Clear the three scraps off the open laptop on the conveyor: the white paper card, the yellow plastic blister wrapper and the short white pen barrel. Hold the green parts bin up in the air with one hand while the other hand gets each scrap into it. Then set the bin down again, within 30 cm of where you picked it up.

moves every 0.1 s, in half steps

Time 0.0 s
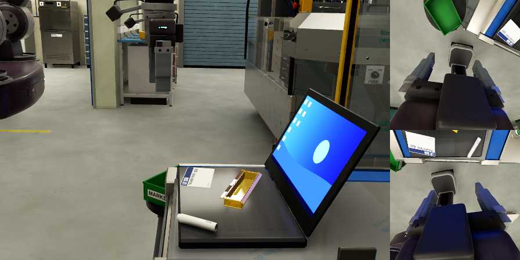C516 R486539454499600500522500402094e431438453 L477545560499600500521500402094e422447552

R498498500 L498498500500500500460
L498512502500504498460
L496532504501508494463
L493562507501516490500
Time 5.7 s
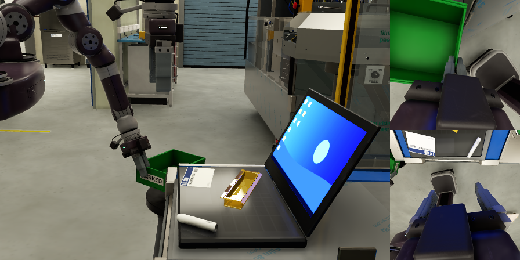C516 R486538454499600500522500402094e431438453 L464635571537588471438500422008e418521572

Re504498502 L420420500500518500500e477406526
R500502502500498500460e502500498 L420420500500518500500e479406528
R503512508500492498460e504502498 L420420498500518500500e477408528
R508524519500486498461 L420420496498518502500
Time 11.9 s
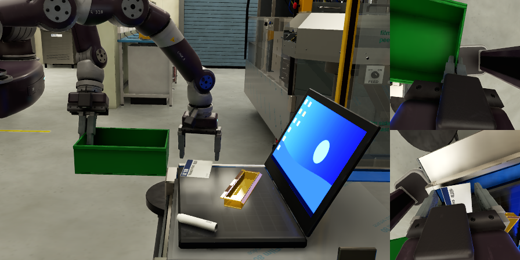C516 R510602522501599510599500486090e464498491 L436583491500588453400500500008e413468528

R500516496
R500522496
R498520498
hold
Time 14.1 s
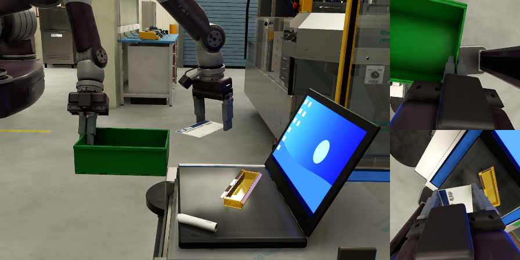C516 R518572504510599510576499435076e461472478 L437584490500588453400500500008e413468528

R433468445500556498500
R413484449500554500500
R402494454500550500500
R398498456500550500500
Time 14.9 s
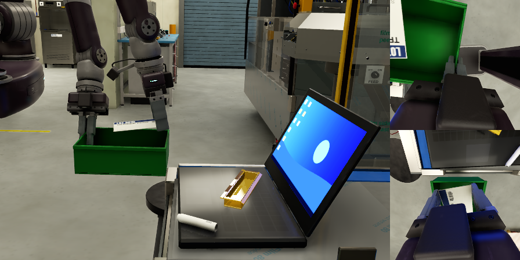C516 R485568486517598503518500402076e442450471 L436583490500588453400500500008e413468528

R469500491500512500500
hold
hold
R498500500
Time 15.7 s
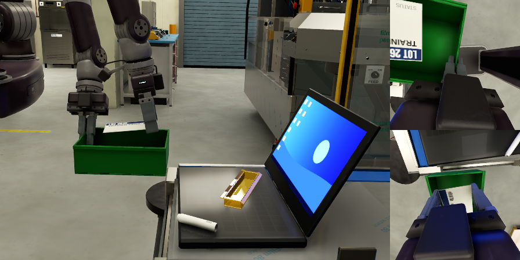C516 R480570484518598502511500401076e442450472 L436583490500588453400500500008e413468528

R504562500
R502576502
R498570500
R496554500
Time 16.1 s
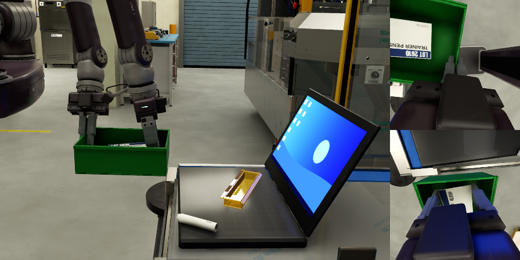C516 R481584484517598502511500401076e447462474 L437584491500588453400500500008e413468528

R496536500
R496526500500500500510
R498514500
hold
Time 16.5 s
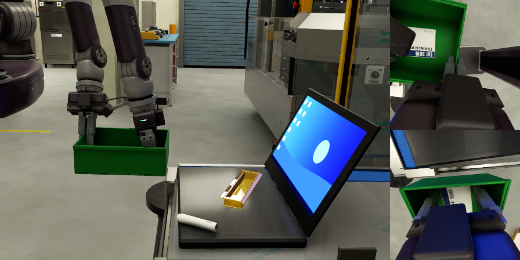C516 R480591484517598502511500401086e448468474 L436584490500588453400500500008e413468528

hold
hold
hold
R500474502
R500448502
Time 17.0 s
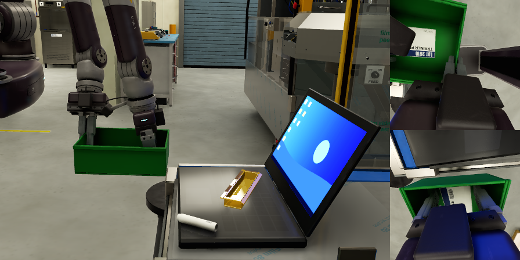C516 R480590484517598502511500401086e448467474 L436584490500588453400500500008e413468528

R500418500
R504404498500496500500
R533422491498482500500
R564454484498466502491
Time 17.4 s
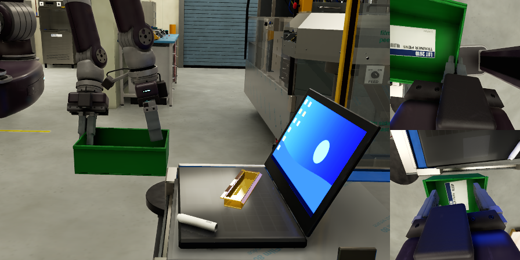C516 R483572484518598503516500401086e445452472 L436583491500588453400500500008e413468528

R589488479500452502500
R601512478500446502500
R599536478498444500500
R595550479498444500500
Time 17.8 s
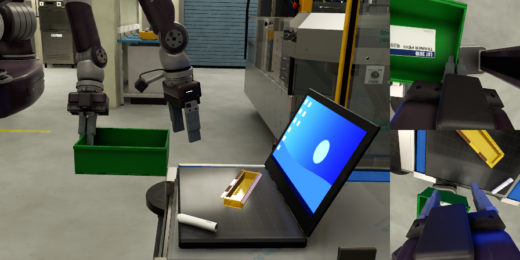C516 R503574479514599508550500413077e456460466 L437584490500588453400500500008e413468528

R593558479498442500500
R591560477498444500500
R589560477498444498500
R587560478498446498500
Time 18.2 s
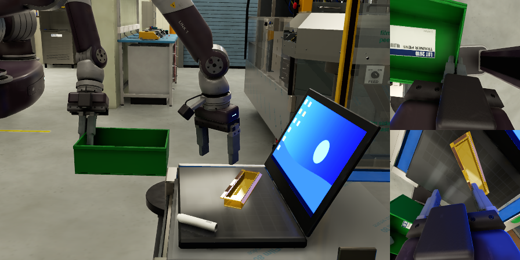C516 R520585475509599512577501436077e469480461 L436583490500588453400500500008e413468528

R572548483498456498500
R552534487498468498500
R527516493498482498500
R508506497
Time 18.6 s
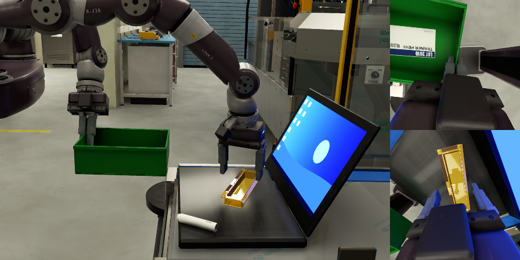C516 R534594471504599513592501461077e474497459 L437584490500588453400500500008e413468528

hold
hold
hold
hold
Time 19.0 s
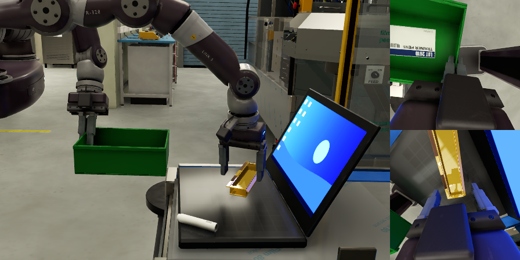C516 R534595471505599513592500462077e474497459 L436584490500588453400500500008e413468528

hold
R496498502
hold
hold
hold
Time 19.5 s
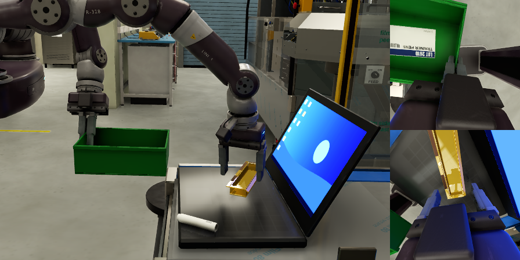C516 R534595471505599513592500462077e474497459 L436584490500588453400500500008e413468528

R504498520504500496500
R512498539511500493500
R517500556517498494500
R518506558519498494500
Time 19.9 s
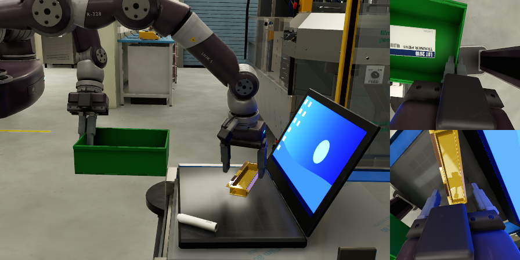C516 R536595478508598519592500462077e474499461 L436583490500588453400500500008e413468528

R512520541513498495500
R504530520506500497500
R499536506
R498534502
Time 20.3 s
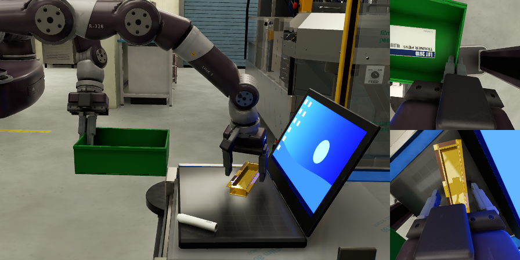C516 R538600484510596525593500462077e474507462 L437584490500588453400500500008e413468528

R498520500500500498500
hold
hold
R498498500500500500473
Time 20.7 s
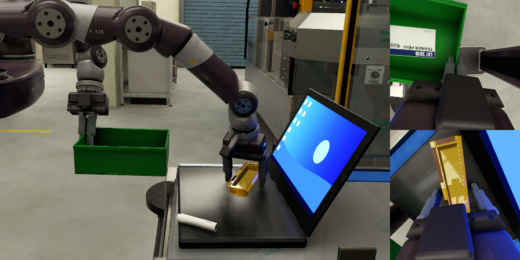C516 R538604484511596525593499462077e475509462 L436584490500588453400500500008e413468528

hold
hold
hold
hold
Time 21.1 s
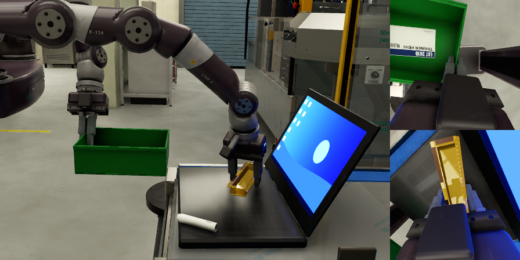C516 R538604484511596525593500462051e475510462 L436584490500588453400500500008e413468528

hold
R496472502
R492446501500502500500
R478422500500512500500
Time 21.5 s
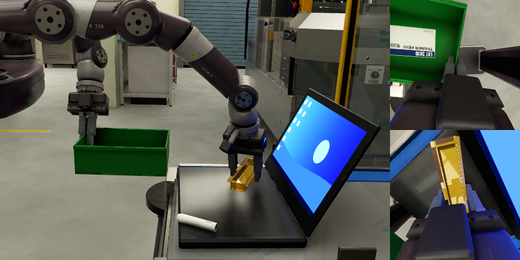C516 R538600484511596525593499462051e474504462 L437584490500588453400500500008e413468528

R456414498500522500500
R440408498500530500500
R432414497500534502500
R426422497500538502500
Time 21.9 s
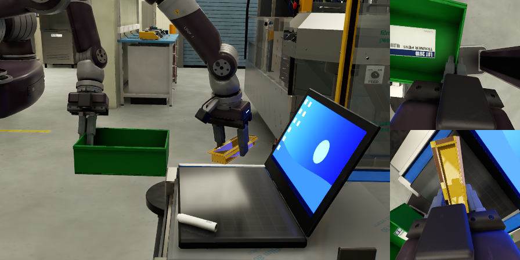C516 R528581483516596523583499444051e468478463 L436584490500588453400500500008e413468528

R422432494500538502500
R416444494500538502500
R410454495500538502500
R404468494500538502500
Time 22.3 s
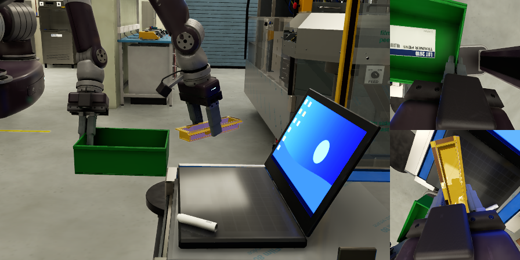C516 R511569482522596517565499424051e455459464 L436584490500588453400500500008e413468528

R400480494500538502500
R396492494500538502500
R392498493502538502500
R392500493502536502500
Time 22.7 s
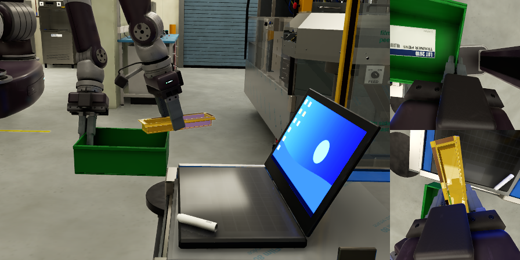C516 R490567481526596511542499409051e444449466 L436584490500588453400500500008e413468528

R390502491500536502500
R390502491500538502500
R396502492500536502500
R416502492500528500500
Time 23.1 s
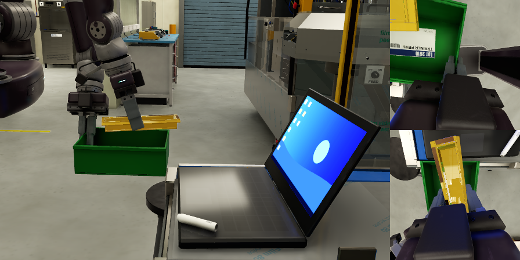C516 R469567480528596504517500401051e433445469 L436584490500588453400500500008e413468528

R442502494500518500500
R470500497500510502500
hold
R498500502
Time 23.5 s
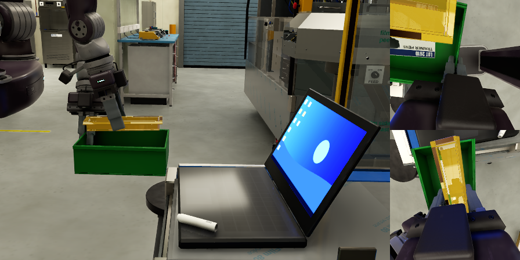C516 R461567479528596502508499400051e429444470 L436583490500588453400500500008e413468528

hold
R498502500
R496514502500506500500
R495532506500512500500
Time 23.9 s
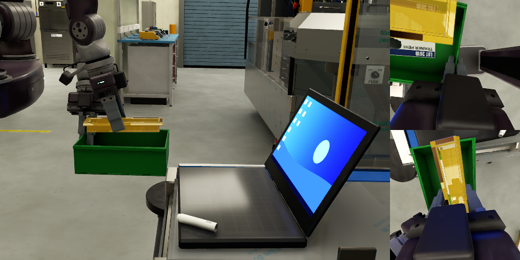C516 R461568479528596501506499400051e430445471 L436583490500588453400500500008e413468528

R497560506500512500500
R498580502
R498576500
R496560500
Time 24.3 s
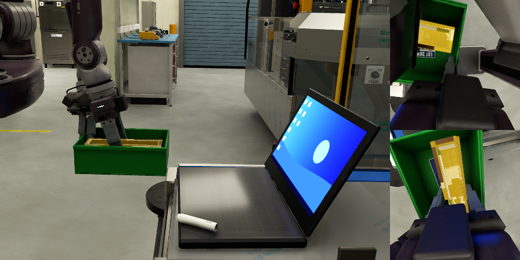C516 R461583480527596499501499400051e437458476 L436584491500588453400500500008e413468528

R498542500
R498530500502500498510
R498514500
hold
